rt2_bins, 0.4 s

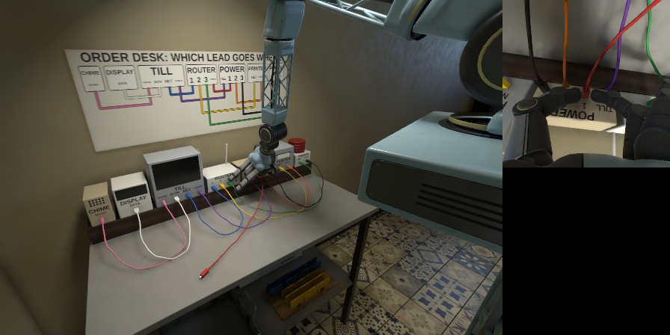R 768 -141 898, 47 -12 -87, 14 99 -7, 14, tips 0 -20 158, 30 124 157, 0 17 160, -30 125 157. Base. Camera 67 530 1366, 68 -62 -40, -68 -73 -2

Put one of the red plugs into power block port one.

0 110 134 140 128 128 129 226 128 129 128 128 128 128 128 127 128 128 128 128 128 128 128
